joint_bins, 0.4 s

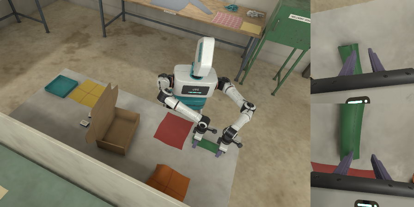R joints 115 6 -112 74 -61 79 -4, 495 -2 47, 0 0 -100, 90 -43 0, 60. L joints 97 23 -88 66 -86 97 108, 569 150 47, 0 0 -100, 90 -44 0, 40. Torso joints 224. Base. Camera 1248 -383 1327, -65 5 -75, 0 100 7

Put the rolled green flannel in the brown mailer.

127 127 130 109 130 138 113 120 132 109 128 94 128 132 113 80 128 128 128 128
